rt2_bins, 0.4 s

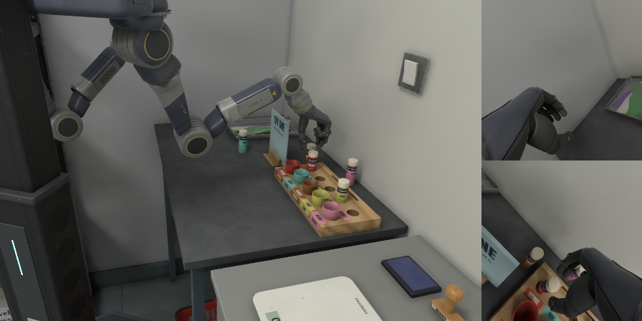R 420 -581 984, -4 -4 -100, 68 -74 0, 44, tips 15 17 125, 24 76 126, 6 77 126, -10 40 66, -21 39 60. L 567 -44 1111, 41 -21 -89, -91 -3 -41, 28, tips 15 -25 125, 21 -68 126, 4 -68 125, -12 -69 121, -27 -71 109. Base. Camera -696 -636 1451, 87 22 -44, 26 -97 3

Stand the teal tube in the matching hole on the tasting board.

0 110 169 134 128 128 128 139 128 128 128 128 128 128 128 128 128 128 128 128 128 128 128 128 128 128 128 128 128 180 128 128 128 128 128 128 128 128 128 128 128 128 128 128 128 128 128 128
